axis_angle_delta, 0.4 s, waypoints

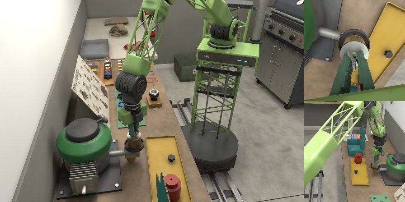R 901 -232 157, 0 0 -100, -87 49 0, 14. Base. Camera 1629 121 842, -79 -29 -54, -35 94 0

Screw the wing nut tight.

position: 0.0 0.0 0.0; rotation: 0.00 0.01 -1.00 1.7; gripper: 2.6
base: 0.0 0.0 0.0
